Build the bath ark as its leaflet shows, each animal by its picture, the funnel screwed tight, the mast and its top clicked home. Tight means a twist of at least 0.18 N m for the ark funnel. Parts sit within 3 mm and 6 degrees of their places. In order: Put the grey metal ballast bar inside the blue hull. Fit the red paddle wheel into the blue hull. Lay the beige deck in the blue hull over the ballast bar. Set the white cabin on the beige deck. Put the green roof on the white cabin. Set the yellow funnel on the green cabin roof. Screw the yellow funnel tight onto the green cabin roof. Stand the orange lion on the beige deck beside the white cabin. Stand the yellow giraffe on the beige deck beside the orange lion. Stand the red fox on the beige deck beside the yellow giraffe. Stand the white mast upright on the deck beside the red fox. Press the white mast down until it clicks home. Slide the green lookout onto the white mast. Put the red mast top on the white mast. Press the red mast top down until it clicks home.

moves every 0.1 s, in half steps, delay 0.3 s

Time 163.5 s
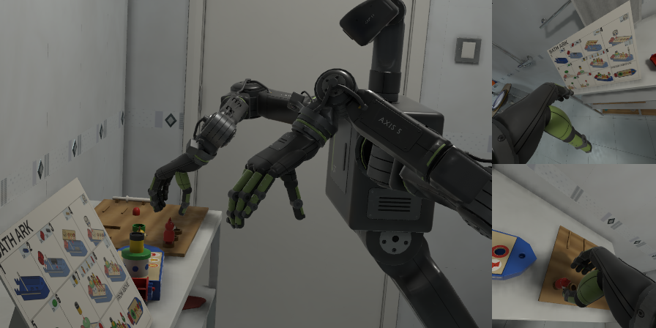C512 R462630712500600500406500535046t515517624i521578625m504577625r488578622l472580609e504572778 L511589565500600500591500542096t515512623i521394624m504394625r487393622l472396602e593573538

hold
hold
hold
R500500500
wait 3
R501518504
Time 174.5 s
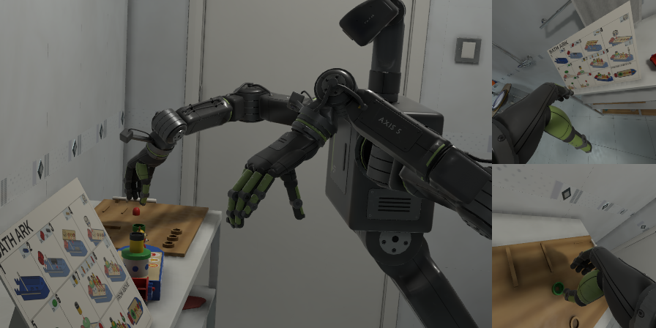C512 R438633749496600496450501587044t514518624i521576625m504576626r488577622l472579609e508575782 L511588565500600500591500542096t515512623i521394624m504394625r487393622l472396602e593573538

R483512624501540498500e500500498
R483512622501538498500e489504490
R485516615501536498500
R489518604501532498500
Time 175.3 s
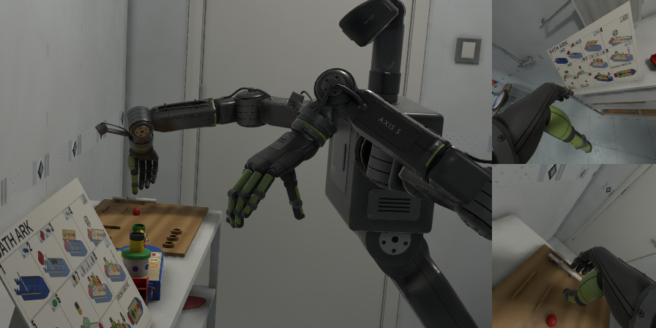C512 R430640801500600499503501600044t514518624i521576625m504576626r488577622l472579609e505579779 L511588565500600500591500542096t515512623i521394624m504394625r487393622l472396602e593573538

R502498500
R502498500500500500500
hold
hold
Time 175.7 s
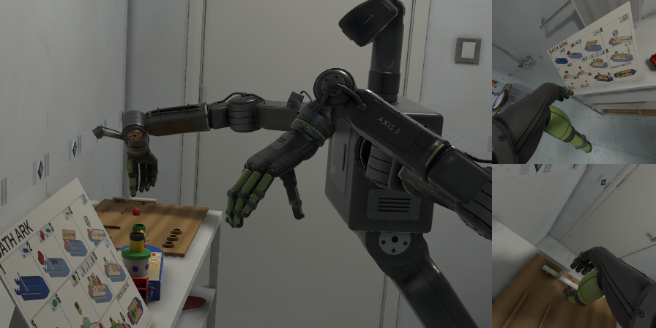C512 R429643805500600500508500600044t514518624i521576625m504576626r488577622l472579609e503580777 L511588565500600500591500542096t515512623i521394624m504394625r487393622l472396602e593573538

hold
hold
hold
hold
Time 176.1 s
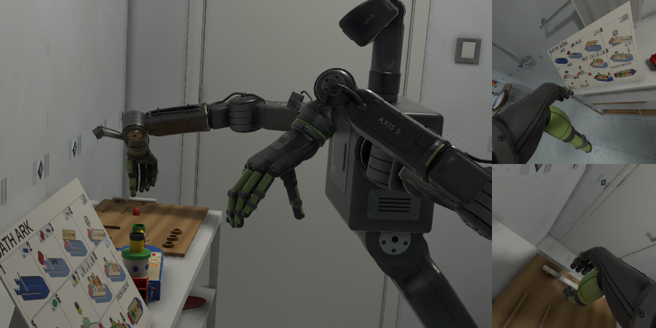C512 R429643805501600500508500600044t514518624i521576625m504576626r488577622l472579609e503580776 L511588565500600500591500542096t515512623i521394624m504394625r487393622l472396602e593573538

R504496499
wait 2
R502498500
hold
R502500500t501505500i500495500m500495500r500495500l500495500
R500512500500502502500t501509498i500495499m500497499
R498524499t500504500i500496500m500496500
R498526499t501511498i500494499m500497499
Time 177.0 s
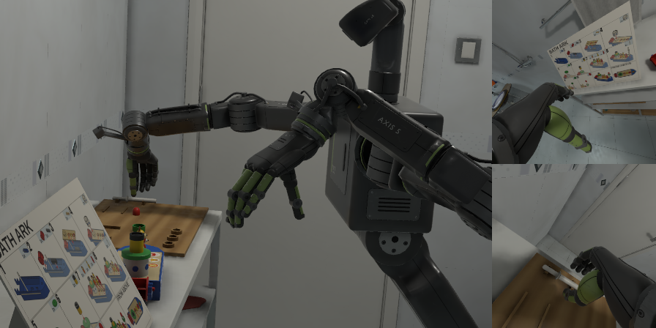C512 R429643805501600500508500600044t514518624i521576625m504576626r488577622l472579609e503580777 L511588565500600500591500542096t515512623i521394624m504394625r487393622l472396602e593573538

R500520500t500498500i500501500m499500500l500499500
R502512501t500497500i500501500m500499500
Rt499494501
hold
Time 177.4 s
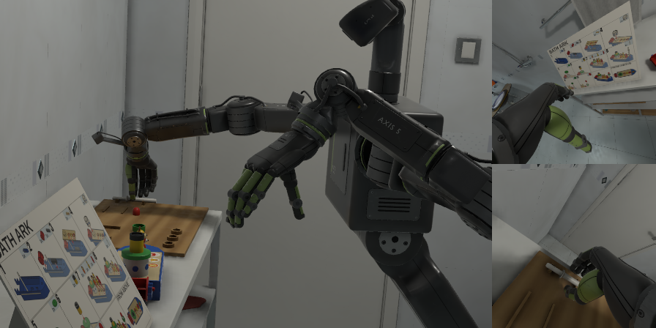C512 R429648804500600500509500600028t515527623i521569625m504571625r488572622l472574609e502583775 L511588565500600500591500542096t515512623i521394624m504394625r487393622l472396602e593573538

hold
hold
R500498500t502514501i501493501m499493502l503503500
Rt501514501m500492500l503507500
R502498500t501514500i501493501m500490499l502507500
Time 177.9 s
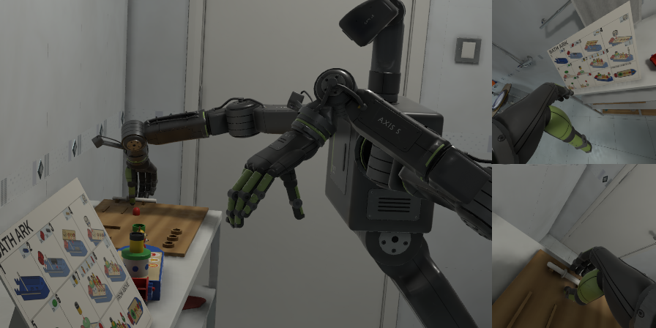C512 R429649804500600500509500600034t515522624i521572625m504571625r488572622l472574609e502584775 L511588565500600500591500542096t515512623i521394624m504394625r487393622l472396602e593573538

Ri499491499m501489497l500507500
Ri499490498m500489497l500506500
Ri499489497m500489496l500506499
Rt500504498i499489497m500489495l500506499
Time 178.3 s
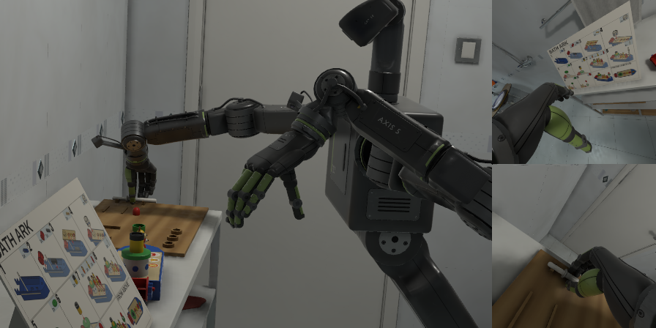C512 R429649804500600500509500600010t516536625i522563626m504560625r488572622l474581609e502584775 L511588565500600500591500542096t515512623i521394624m504394625r487393622l472396602e593573538

Rt500508497i499490497m501488495l499505499
Rt500511497i499490497m501488494
Rt500516495i499488495m501488493l500504499
Rt501520493i499487494m501487492
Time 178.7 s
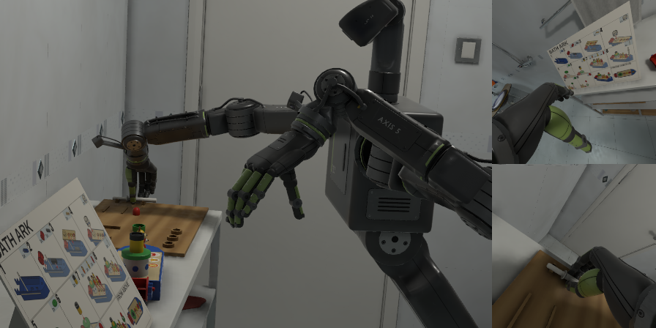C512 R429649805500600500509500600007t516533625i521555625m503555624r488572622l474589609e502584775 L511588565500600500591500542096t515512623i521394624m504394625r487393622l472396602e593573538

hold
R502494491
R504474483500494502500t499509498i500494498m502495499l499504499
R505454472501488504500t498515497i500491497m502495500
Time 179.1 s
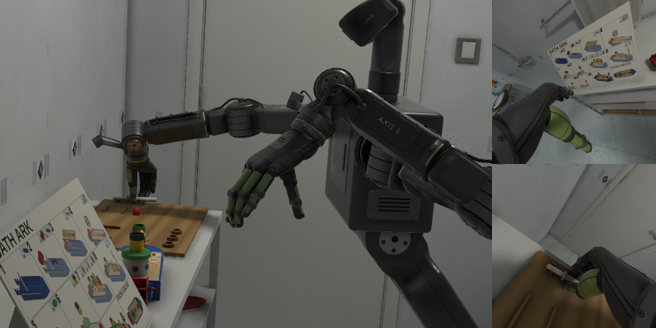C512 R429649805500600500509500600005t515533625i520553624m502553622r487572622l473593608e502584775 L511588565500600500591500542096t515512623i521394624m504394625r487393622l472396602e593573538

R511454446499476506500t498521494i500489495m502494499e539468542
R517466420499462511500t499527491i499487494m502492497
R521474402499454513500t499528491m502490494
R522478388497448513500t498528490i498487493
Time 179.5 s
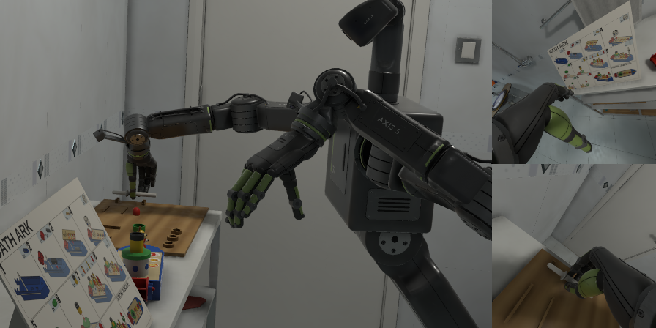C512 R430641795496600500495500600006t515532626i522552624m503552624r488572622l473595607e507579781 L511588565500600500591500542096t515512623i521394624m504394625r487393622l472396602e593573538

R522478379495444514500
R524480379493442514500e532492523
R522480379491442513500e525492517
R522480379488442511500e517496510
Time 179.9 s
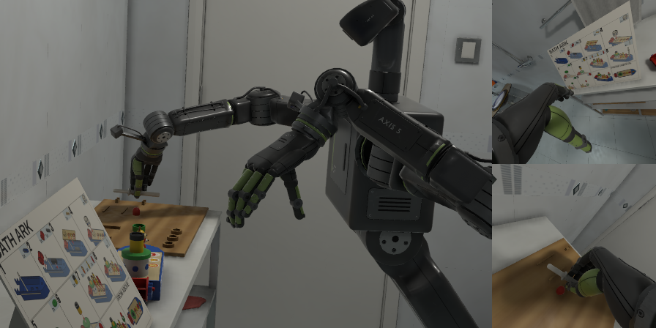C512 R434637774488599495462500593005t513532626i519552623m504553624r488572622l473595607e517577789 L511588565500600500591500542096t515512623i521394624m504394625r487393622l472396602e593573538

R522480381486444512500e512498507
R520480382483446513500e510498506
R521482384476448512500e510502506
R519482384470450514500e507504504
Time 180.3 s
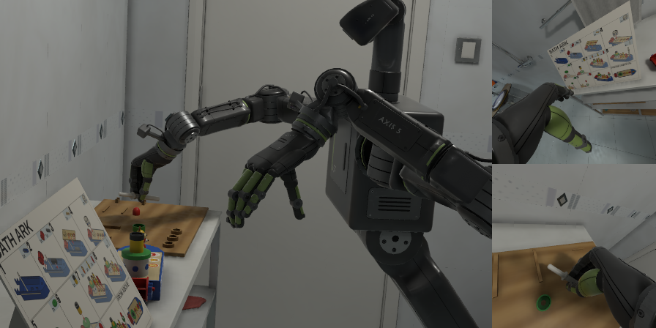C512 R439633748484597482427501568005t513532626i518552623m504553624r488572622l473595607e521576792 L511588565500600500591500542096t515512623i521394624m504394625r487393622l472396602e593573538

R518484388465456517500
R518484397459462518500
R516486407451470518500
R513492420447478517500
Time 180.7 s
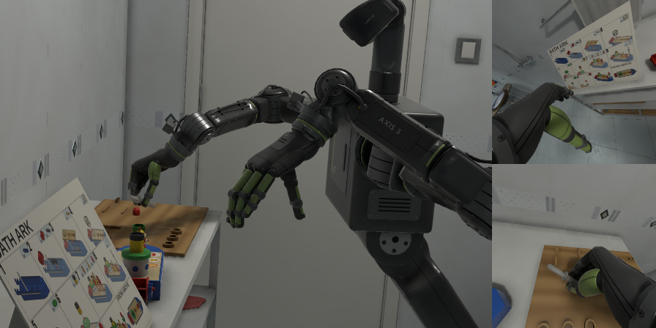C512 R443630721485589457407502537005t513532626i518552623m504553624r488572622l473596607e522577792 L511588565500600500591500542096t515512623i521394624m504394625r487393622l472396602e593573538

R510494434445488518500
R507496447442494514500
R508500457443498512500
R507502463451500510500
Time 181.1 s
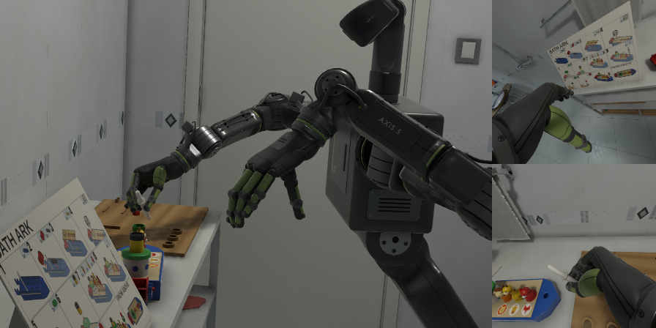C512 R447626700484560421402500520005t513532626i518552623m504553624r488572622l473596607e524583793 L511588565500600500591500542096t515512623i521394624m504394625r487393622l472396602e593573538

R508502467457500509500
R506504468457500509500
R506508468455500509500
R506516474463502507500
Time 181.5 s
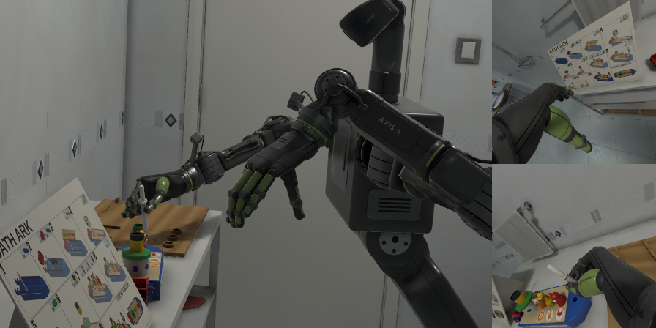C512 R448625692482531406402500518005t513532626i518552623m504553624r488572622l472596607e529601790 L511588565500600500591500542096t515512623i521394624m504394625r487393622l472396602e593573538

R504522483472502505500
R501518489482502502500
R501510496
R500502500498500500500
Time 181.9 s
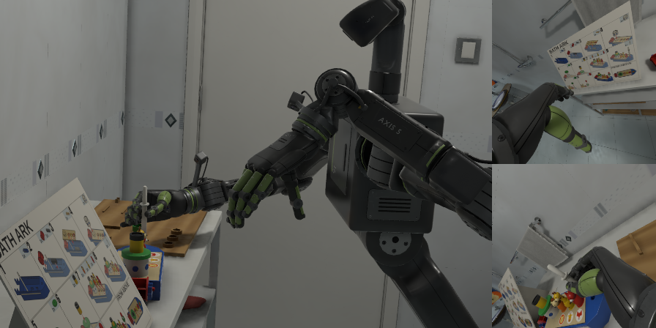C512 R449627685481502402402501519005t513533626i518552623m504553624r488572622l472596607e538625779 L512588565500600500591500542096t515512623i521394624m504394625r487393622l472396602e593573538

hold
hold
hold
hold
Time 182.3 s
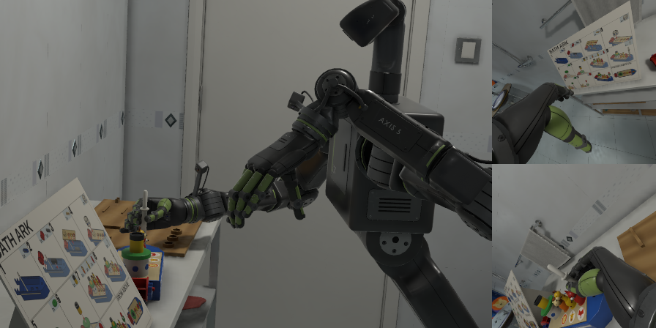C512 R449628685481500402402501519005t513533626i518552623m504553624r488572622l472596607e540629776 L512588565500600500591500542096t515512623i521394624m504394625r487393622l472396602e593573538

hold
hold
hold
R496502499
R493504498
R495504497
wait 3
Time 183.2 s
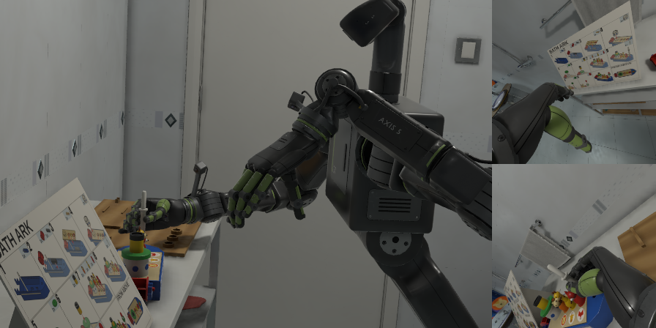C512 R448629684481500402402501519005t513533626i518552623m504553624r488572622l472596607e539629775 L512588565500600500591500542096t515512623i521394624m504394625r487393622l472396602e593573538

hold
R500510502
R500520502500500498500
R500524502
R500522502
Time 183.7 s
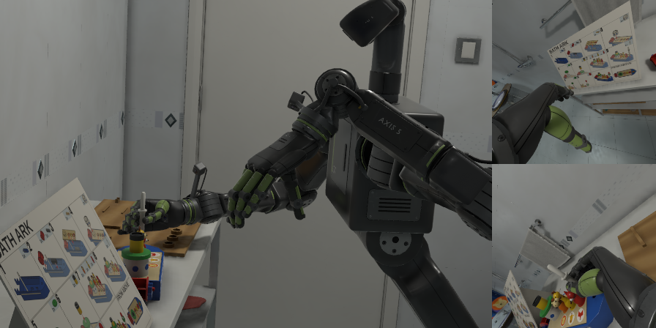C512 R448631684481500402402501519005t513533626i518552623m504553624r488572622l472596607e539630775 L512588565500600500591500542096t515512623i521394624m504394625r487393622l472396602e593573538

R500516502
hold
hold
hold
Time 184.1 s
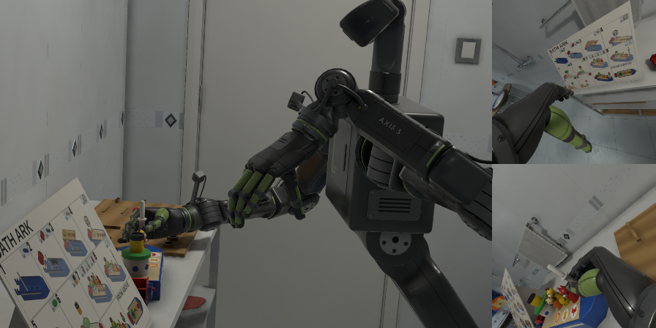C512 R448634684481500402402501519005t513533626i518552623m504553624r488572622l472596607e541632773 L512588565500600500591500542096t515512623i521394624m504394625r487393622l472396602e593573538

hold
Rt493485498i499506500m500507499
Rt495486498i498506500
Rt495485498i498506500m501507499
R500500502t498486498i499507500m501508500
Rt499498499i502509501m500510501
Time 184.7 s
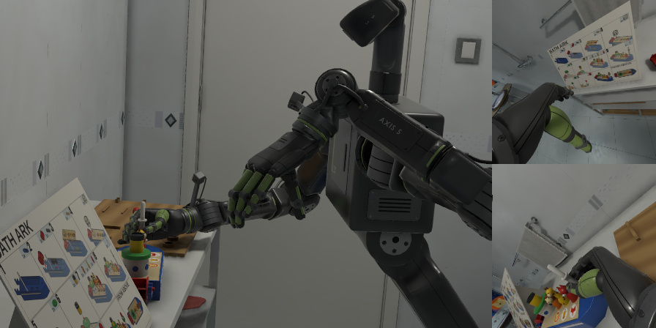C512 R448635684481500402402501519020t508522624i517557623m504558623r488572622l472596607e541632773 L512588565500600500591500542096t515512623i521394624m504394625r487393622l472396602e593573538

R500498500t500504500i503511502m500511502
Rt500507500i503511502m500508502
Rt500505500i502507501
Ri502503501
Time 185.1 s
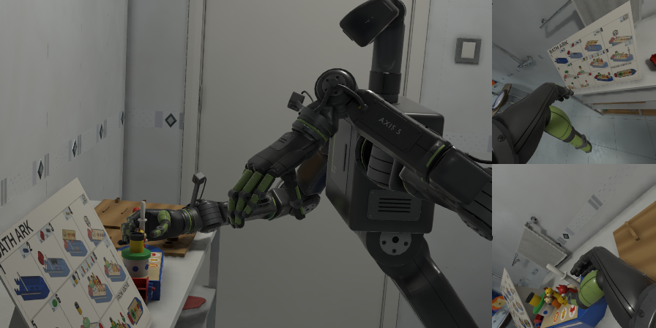C512 R448635684481500402402501519035t507518623i519568624m504570624r488572622l472596607e541632773 L512588565500600500591500542096t515512623i521394624m504394625r487393622l472396602e593573538

hold
Rt500501500
hold
hold
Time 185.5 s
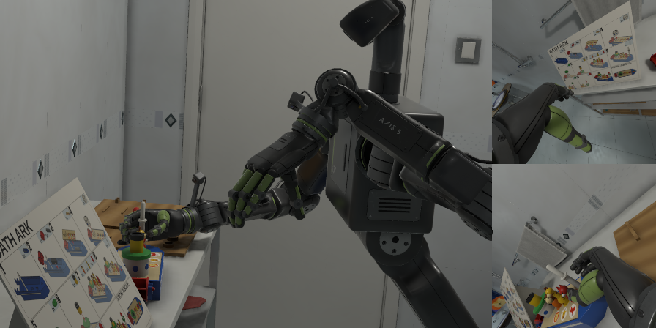C512 R448635684481500402402501519035t507522623i521572626m504572625r488572622l472596607e541632773 L512588565500600500591500542096t515512623i521394624m504394625r487393622l472396602e593573538

hold
R500494500512500497500
R501488498526500496500
R501482498537500493500
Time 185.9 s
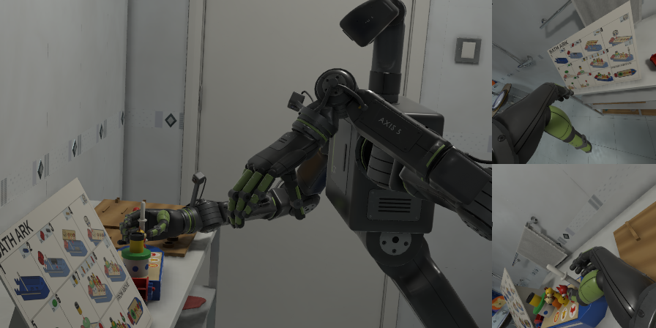C512 R448635684481500402402501519035t507522623i521572626m504572625r488572622l472596607e541632773 L512588565500600500591500542096t515512623i521394624m504394625r487393622l472396602e593573538

R500480500545500491500e430390550
R500480502549500490500
R501482498553500489500
R501482496555500490500
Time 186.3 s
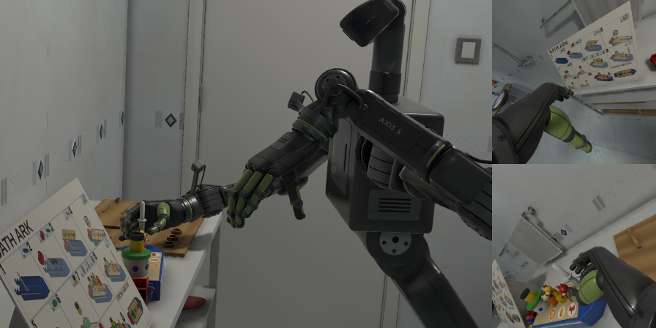C512 R448632684482530406402501519035t507522623i521572626m504572625r488572622l472596607e529615783 L511588565500600500591500542096t515512623i521394624m504394625r487393622l472396602e593573538

R503482495555498488500
R502482493553498489500
R502480491553498489500
R502482491555500488500e435450454
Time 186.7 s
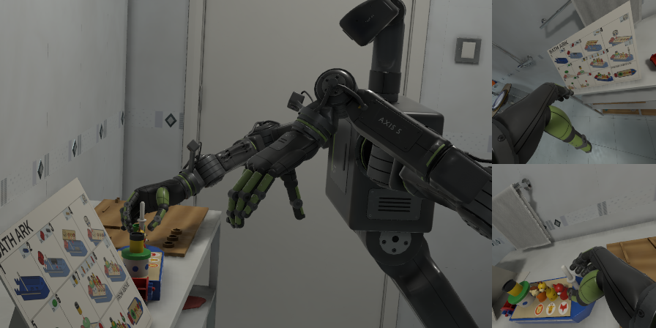C512 R449631684486566426402501520035t507522623i521572626m504572625r488572622l472596607e516596784 L511588565500600500591500542096t515512623i521394624m504394625r487393622l472396602e593573538

R502484491555500488500
R500484492553500489500
R502484491553500489500
R502486493549500490500
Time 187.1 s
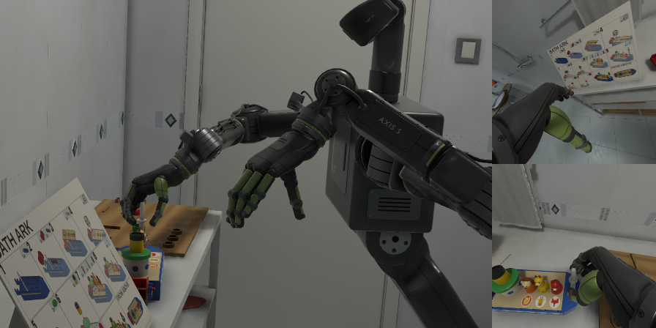C512 R449628683491588454402500519035t507522623i521572626m504572625r488572622l472596607e502586775 L511588565500600500591500542096t515512623i521394624m504394625r487393622l472396602e593573538

R503488495543498491500
R501490498533498494500e471468449
R501494498522500497500 Le500500500
R502496500512500497500
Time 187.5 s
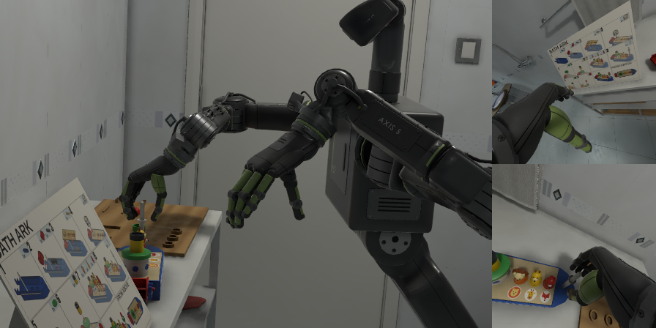C512 R449626683498599488402500519035t507522623i521572626m504572625r488572622l472596607e492578760 L511589564500600500591500542096t515512623i521394624m504394625r487393622l472396602e593573538

hold
R502500501502500500500
hold
hold
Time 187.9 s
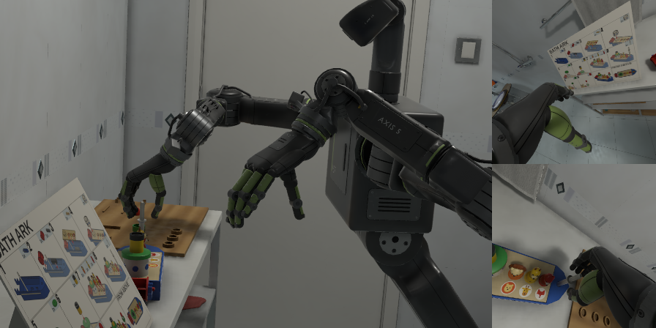C512 R449626683500600500402500518035t507522623i521572626m504572625r488572622l472596607e489574755 L511589564500600500591500542096t515512623i521394624m504394625r487393622l472396602e593573538

hold
R499500506t508510501i500487499m500489500r500487500l500489502
R500504510499500502500
Rt506510501i500488500m500488500r500492499l500489502
R501500504t502503500m500495500r500496499l500487500
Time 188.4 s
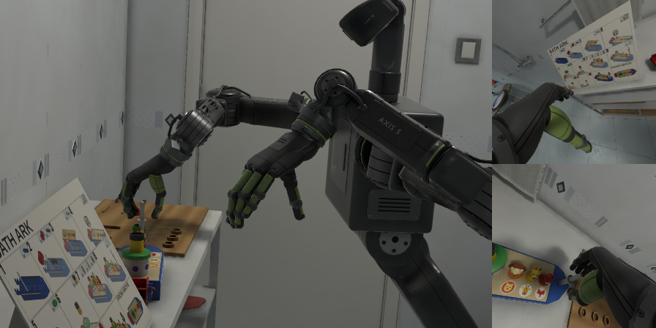C512 R449626683500600500402500518031t509524624i521570626m504570625r488570622l472593608e489574755 L511589564500600500591500542096t515512623i521394624m504394625r487393622l472396602e593573538

Rt501502500i500498500m500497500l500487500
Ri500498499m499500500l500485500
Rt501506498i500496498m500499499l500486500
Rt500501500i500499500m500499500l500492500
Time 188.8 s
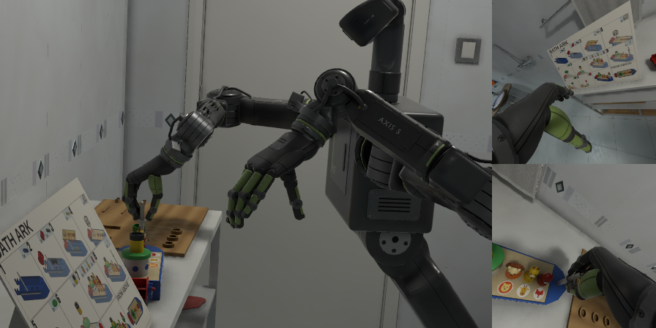C512 R449626684499600500402499519011t515533624i521558626m504559625r488560621l472578609e489575756 L511588565500600500591500542096t515512623i521394624m504394625r487393622l472396602e593573538

Rt500505499i500498500l500494500
Rt501509497i499495499m500497499r500494500l500492500
Rt501512496i499493498m500496499l500493500
Rm500495498r500494500l501493500
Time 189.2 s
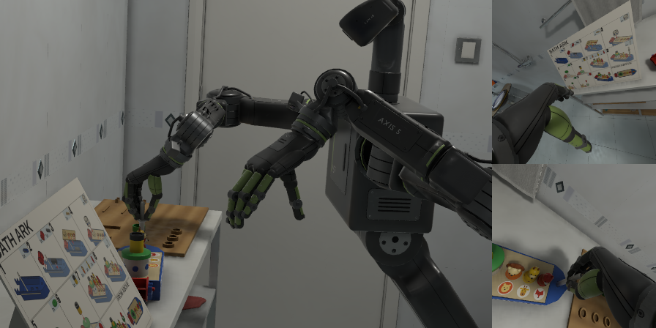C512 R449626684499600500402499519007t515535624i521556625m504558625r488559621l472563609e489575756 L511589564500600500591500542096t515512623i521394624m504394625r487393622l472396602e593573538

R502498501t500508497
Rt500507498i500494498
Rt500505498i500495498m501497498
R502500501t500504499i500497499m500497499
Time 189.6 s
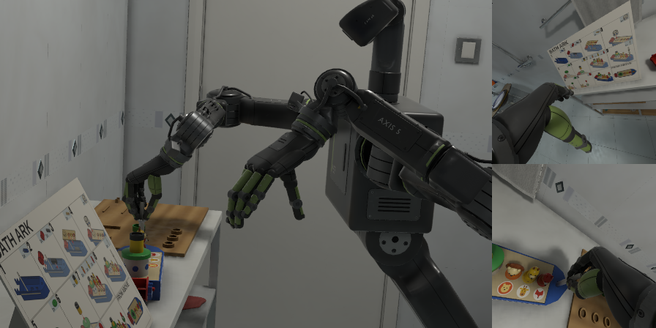C512 R449626684499600500402499519004t516538623i521556625m504558625r488552621l472554610e489575756 L511589564500600500591500542096t515512623i521394624m504394625r487393622l472396602e593573538

R502508501t500502499i500498499m500498499
R502516501
R503522503
R503528503t500504499
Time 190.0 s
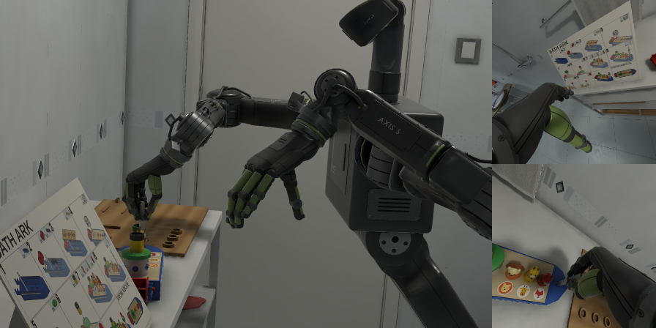C512 R449627684499600500402499518005t515537623i521555625m504558625r488552621l473553609e489575756 L511589564500600500591500542096t515512623i521394624m504394625r487393622l472396602e593573538

R501534506t501509498i499496499m500497500
R501538506t501511497i499495498m500496499
R504540507
Ri500494498
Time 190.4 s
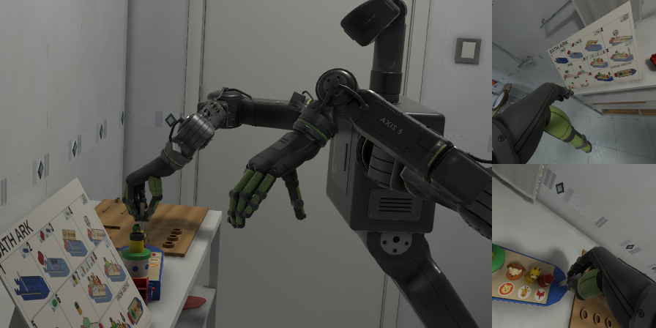C512 R449627683497600499402498518004t515537623i521555625m504558625r488552621l473553609e489576756 L512588564500600500591500542096t515512623i521394624m504394625r487393622l472396602e593573538

R502542508
R501540506
R503532505
R503522505
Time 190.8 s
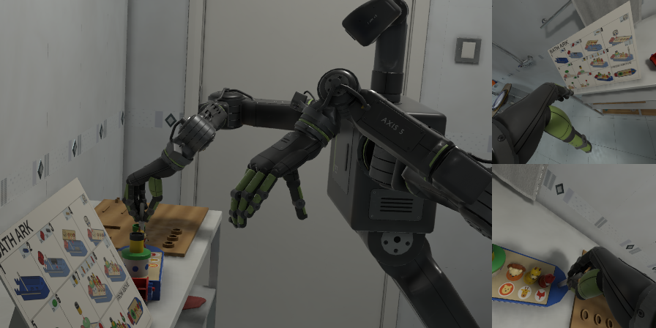C512 R449627683497600499402497518004t515537623i521554625m503558625r488552621l473553609e490576756 L512588565500600500591500542096t515512623i521394624m504394625r487393622l472396602e593573538

R501508506
R503494505
R503492503t501509497i499495498
Rt501506498i499495498m501497498
Rt500504499i499497499m501498499
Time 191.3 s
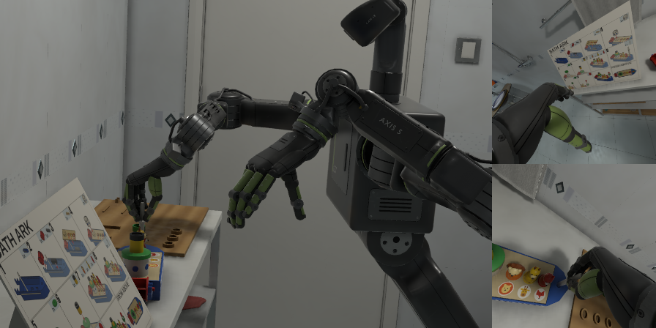C512 R449627684499600499402499518004t515537623i521555625m503558625r488552621l473553609e489576756 L511589564500600500591500542096t515512623i521394624m504394625r487393622l472396602e593573538

Rt500502499i500498499
Rt500501500
Rt500501500i500498500m500498499
R503494503t500503500
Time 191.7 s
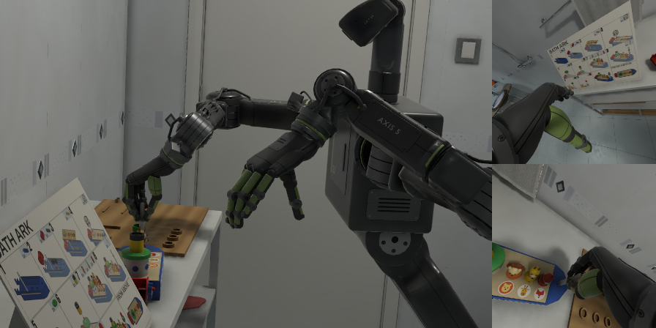C512 R449627684499600500402499518005t516537623i521555625m504559626r488552621l473553609e489576756 L511588564500600500591500542096t515512623i521394624m504394625r487393622l472396602e593573538

R503494505m500498499
Ri500498499r500499500l500499500
Rt499502499m500498500r500498500
Rt499501499
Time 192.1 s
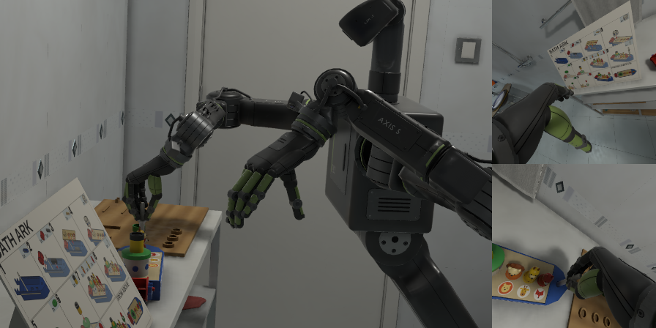C512 R449626684499600500402499518005t516536624i521555626m504557625r488552621l473553609e490575756 L511588564500600500591500542096t515512623i521394624m504394625r487393622l472396602e593573538

Rt499500500
Rt500504499i499496499
Rt500506499m500499500
R503496503t500508498i499495499
R503492503t500508497i500494498
Rt500507498i500494498m500499499
R500492502t499504498i500495498
R500492502t499502499i499496498
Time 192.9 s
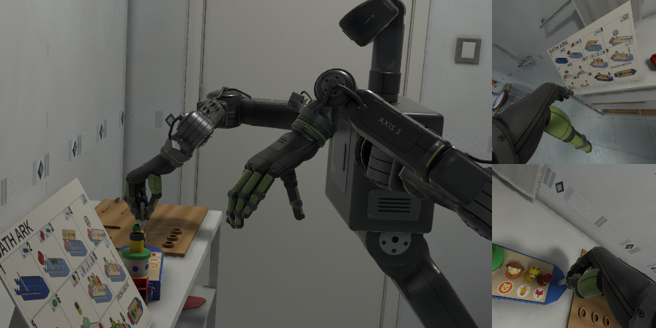C512 R449626684499600500402499518002t516538624i521555626m504555625r488550621l473552609e490575756 L511589564500600500591500542096t515512623i521394624m504394625r487393622l472396602e593573538

Rt499502499i499497499m500501500
Rt500504499i499497499
Rt500509497i500494498m500499500
hold
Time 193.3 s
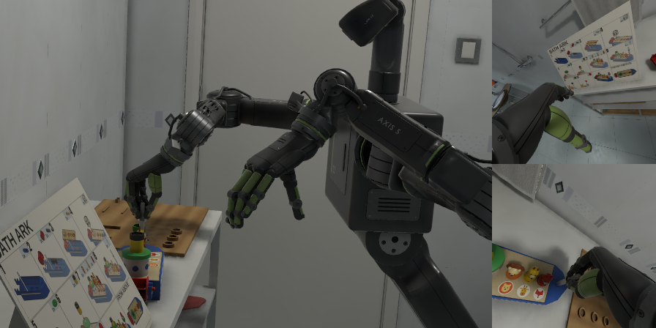C512 R449626684499600500402499519003t516537624i521554625m504554624r488550621l473552609e490575756 L511589564500600500591500542096t515512623i521394624m504394625r487393622l472396602e593573538

Rt500509497i500493497m500497499l500499500
hold
Rt500504499i499497499m500499500
R503500503t500499500i500501500m500501500l500501500
R503502503t500498500i500503500m500503500r500502500l500503500
Rt500496500i500505500m500505500r500505500l500505500
Rt500489500i500513500m500512500r500517500l500517500
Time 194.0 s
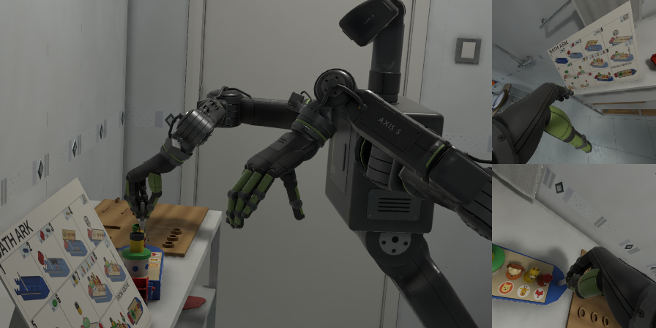C512 R449625684499600500402499519003t516537624i522554625m504555625r488550621l473552609e490575756 L511589564500600500591500542096t515512623i521394624m504394625r487393622l472396602e593573538

Rt500479501i500524500m500517501r500528501l500525500
R502482501t500483500i500520500m500518500r500523500
R502454501i499511500m500512500r500512500l501512499
R500440516r500503499l500505499
